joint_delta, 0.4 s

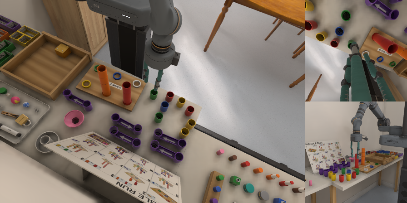R joints 16 -91 41 111 -9 32 0, 305 300 166, 0 0 -100, 92 -40 0, 49. Torso joints 862. Base. Camera 747 394 791, -49 -9 -87, -36 93 11

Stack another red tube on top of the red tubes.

R406521618396508480557500 B500500500
